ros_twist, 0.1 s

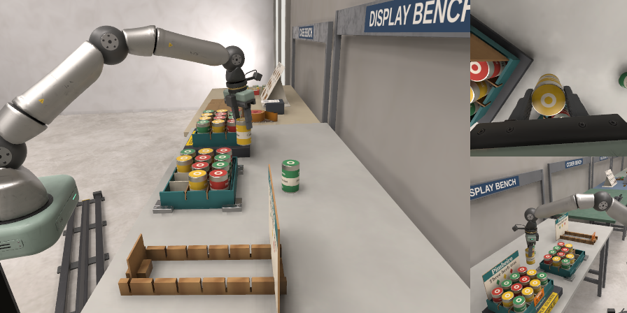R 706 196 155, 13 7 -99, 44 -90 0, 51. Base. Camera 467 -835 449, 18 91 -36, 98 -21 -5

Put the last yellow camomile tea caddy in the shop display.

twist: {linear: {x: -0.165, y: -0.111, z: 0.088}, angular: {x: -0.02, y: 0.03, z: 0.09}}
gripper: {position: 0.041}
cmd_vel: {linear: {x: 0.000, y: 0.000}, angular: {z: 0.00}}
